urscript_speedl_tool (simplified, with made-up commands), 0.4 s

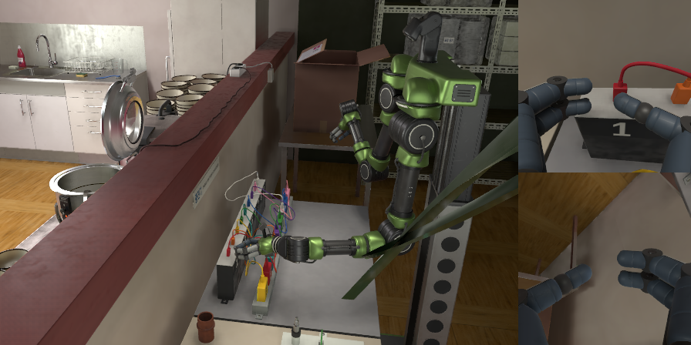R 407 806 2333, -35 88 31, -77 -7 -64, 25, tips 0 -22 130, 12 21 131, -12 20 131. L -78 907 1446, -98 19 5, 9 16 98, 21, tips 0 17 126, 12 -20 131, -12 -20 131. Base. Camera 1097, 0 39 92, 100 -1 0

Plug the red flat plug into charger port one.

right: speedl(in_tool([0.000, 0.001, 0.000, 0.00, 0.00, 0.00]), a=5)
right: rq_move(205)
right: set_thumb([0.000, 0.000, 0.000])
right: set_index([0.000, 0.000, 0.000])
right: set_middle([0.000, 0.000, 0.000])
left: speedl(in_tool([-0.003, -0.120, -0.080, -0.47, -0.37, 0.74]), a=5)
left: rq_move(206)
left: set_thumb([0.000, 0.005, 0.004])
left: set_index([0.000, 0.000, 0.000])
left: set_middle([0.000, 0.000, 0.000])
set_base([0.000, 0.000, 0.000])
